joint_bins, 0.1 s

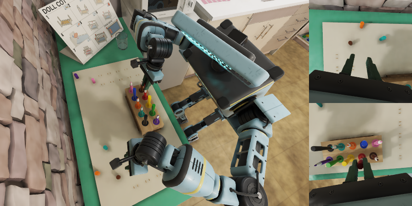R joints 144 29 -77 113 98 -101 78, 472 -86 167, 25 2 -97, 12 -99 1, 15. L joints 138 38 -84 88 85 -85 37, 656 198 123, 36 -9 -93, -23 -97 1, 33. Torso joints 235. Base. Camera 640 279 719, -27 -41 -87, -91 39 10

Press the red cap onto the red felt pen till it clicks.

128 128 128 128 128 128 128 0 124 127 126 117 127 135 117 77 128 128 128 128
